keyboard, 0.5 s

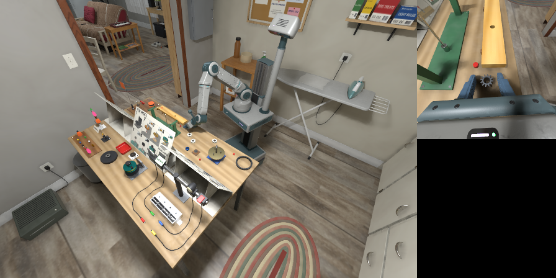R -192 968 1096, -59 67 44, 60 0 80, 46. Base. Camera 1811, -1 72 69, 100 1 0

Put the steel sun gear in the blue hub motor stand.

> r10 x30
